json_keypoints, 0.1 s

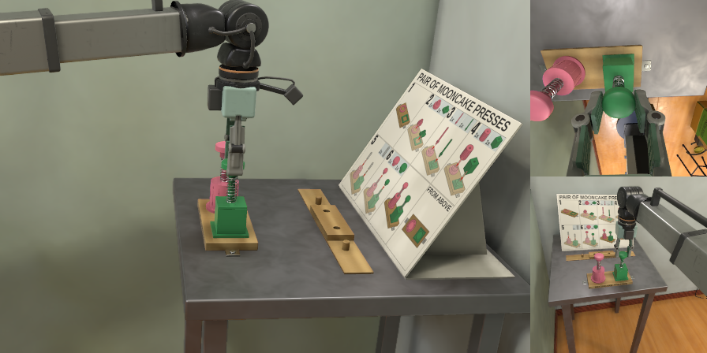R 814 157 141, 0 0 -100, -1 -100 0, 37. Camera 664 -943 512, 17 93 -33, 98 -16 7
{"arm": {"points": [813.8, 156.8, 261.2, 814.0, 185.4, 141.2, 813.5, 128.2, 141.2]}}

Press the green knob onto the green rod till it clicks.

{"arm": {"points": [813.8, 156.9, 255.1, 813.9, 180.6, 135.1, 813.5, 133.1, 135.1]}}
